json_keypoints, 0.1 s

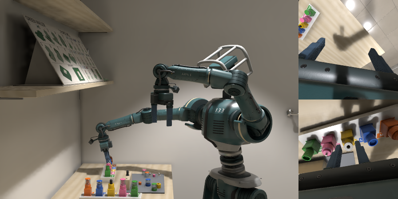R 431 -615 953, -19 8 -98, -45 -89 2, 34. L 488 130 1289, 0 0 -100, 0 100 0, 110. Base. Camera 1217 1366 1485, -48 -88 -7, -88 48 0
{"right": {"points": [453.4, -624.2, 1070.7, 443.3, -591.0, 952.7, 418.8, -639.1, 953.6]}, "left": {"points": [488.3, 129.7, 1408.7, 488.3, 194.6, 1288.7, 488.3, 64.6, 1288.7]}, "base": [0.0, 0.0, 0.000]}

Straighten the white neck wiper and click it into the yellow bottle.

{"right": {"points": [453.4, -624.3, 1070.5, 435.5, -606.1, 952.8, 426.4, -623.9, 953.2]}, "base": [-0.1, 0.1, 0.000]}
